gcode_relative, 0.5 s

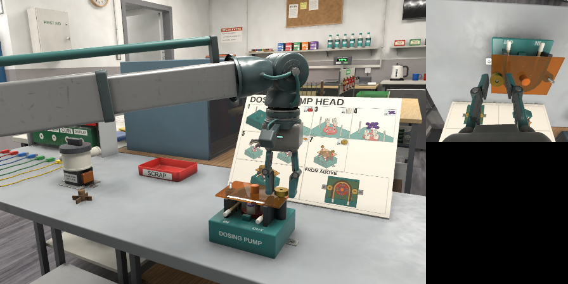R 601 633 996, 0 0 -100, -99 -14 0, 33. Base. Camera 838 27 1241, -54 81 -23, 84 54 -3

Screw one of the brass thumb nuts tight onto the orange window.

G91 G1 X0.0 Y0.0 Z0.0 A0.0 B0.0 C60.0 S33.4
